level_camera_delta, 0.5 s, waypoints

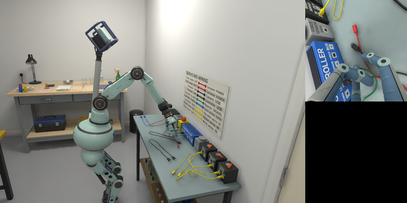R 208 737 1381, 41 80 -43, -54 59 59, 32, tips 0 28 102, 19 11 147, -18 11 147. Base. Camera 795, 1 32 95, 100 -3 0

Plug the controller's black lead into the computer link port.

R522522460506512506499t500500500i501499500m500500500 B500500500
